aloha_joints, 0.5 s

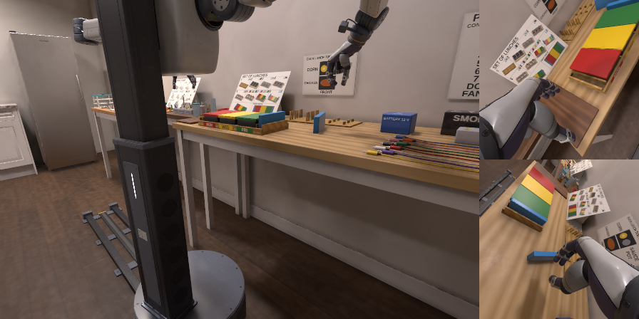R joints 6 102 -21 106 133 -50 -71, 437 -423 1061, 9 -3 -100, 44 90 1, 28, tips 15 25 125, 23 68 126, 6 68 126, -10 40 66, -21 39 59. L joints 57 98 -65 120 104 -46 -23, 418 380 1062, 0 0 -100, -77 64 0, 88, tips 15 5 125, 21 -98 125, 4 -98 125, -12 -99 121, -28 -99 105. Torso joints 783. Base. Camera -542 -670 1069, 77 56 -30, 58 -82 -4
[0.994, 1.712, -1.131, 2.098, 1.813, -0.808, -0.408, 0.92, 0.015, 0.005, 0.125, 0.021, -0.098, 0.125, 0.004, -0.098, 0.125, -0.012, -0.099, 0.121, -0.028, -0.099, 0.105, 0.104, 1.774, -0.363, 1.842, 2.313, -0.865, -1.247, 0.29, 0.015, 0.025, 0.125, 0.023, 0.068, 0.126, 0.006, 0.068, 0.126, -0.010, 0.040, 0.066, -0.021, 0.039, 0.059, 0.783, 0.000, 0.000, 0.000]

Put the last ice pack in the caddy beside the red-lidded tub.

[0.994, 1.711, -1.131, 2.098, 1.811, -0.810, -0.407, 0.91, 0.015, 0.005, 0.125, 0.021, -0.099, 0.125, 0.004, -0.098, 0.125, -0.012, -0.099, 0.121, -0.028, -0.099, 0.105, 0.352, 1.565, -0.462, 1.755, 2.234, -1.113, -1.253, 0.29, 0.015, 0.025, 0.125, 0.024, 0.068, 0.126, 0.006, 0.068, 0.126, -0.010, 0.040, 0.066, -0.021, 0.039, 0.059, 0.783, 0.000, 0.000, 0.000]
